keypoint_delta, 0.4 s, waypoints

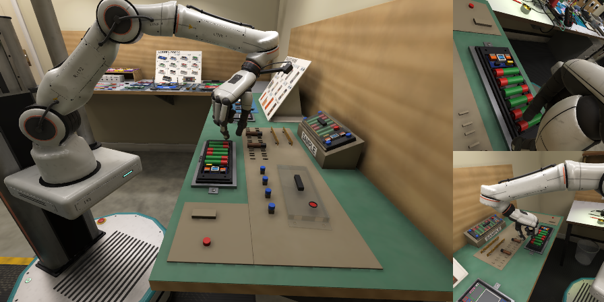R 23 259 632, -3 100 0, -80 -2 -60, 16, tips 21 39 177, 21 91 178, 9 62 105, -14 57 93, -30 56 84. Base. Camera 1143, 0 46 89, 100 -1 0

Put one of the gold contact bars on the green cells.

R534500524483500493522500494t501509500i501491499m499500500r499500499l500500500 B500500500
